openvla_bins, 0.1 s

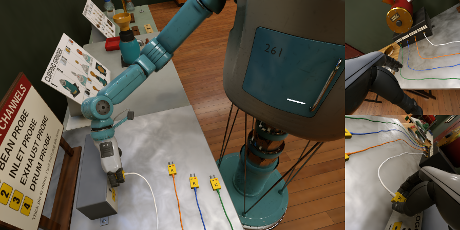R -164 187 602, 4 71 71, 22 68 -70, 20, tips 15 28 124, 20 63 125, 4 64 125. L 237 209 265, 9 69 72, 69 -56 46, 96, tips 15 12 123, 21 -106 124, 4 -106 125. Base. Camera 600, -9 -69 -72

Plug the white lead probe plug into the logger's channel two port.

128 127 127 128 128 128 59 128 128 128 128 129 128 128 128 128 128 128 128 128 128 128 255 128 128 128 128 128 128 128 128 128 128 128 128
